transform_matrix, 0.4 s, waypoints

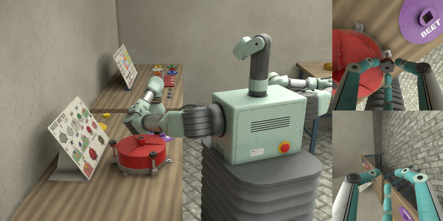R 557 -355 235, 79 -21 -58, -35 61 -71, 38, tips 0 -27 147, 23 14 146, -23 13 146. L 587 214 118, 0 0 -100, 82 -58 0, 40, tips 0 28 146, 23 -15 146, -25 -13 147. Base. Camera -939 618 844, 89 -27 -37, -30 -95 -3
right matrix: -0.504 -0.350 0.789 0.557 -0.760 0.613 -0.214 -0.355 -0.409 -0.708 -0.575 0.235; gripper: 0.038; thumb: 0.000 -0.027 0.147; index: 0.023 0.014 0.146; middle: -0.023 0.013 0.146
left matrix: 0.577 0.817 -0.004 0.587 0.817 -0.577 0.002 0.214 -0.001 -0.005 -1.000 0.118; gripper: 0.040; thumb: 0.000 0.028 0.146; index: 0.023 -0.015 0.146; middle: -0.025 -0.013 0.147
base: 0.000 0.000 0.000

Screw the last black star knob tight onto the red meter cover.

right matrix: -0.504 -0.350 0.790 0.556 -0.761 0.613 -0.214 -0.355 -0.409 -0.709 -0.575 0.235; gripper: 0.037; thumb: 0.000 -0.027 0.146
left matrix: 0.344 0.939 -0.006 0.587 0.939 -0.344 0.002 0.214 -0.001 -0.006 -1.000 0.118; gripper: 0.041; thumb: 0.000 0.029 0.147; index: 0.025 -0.015 0.146; middle: -0.025 -0.014 0.147
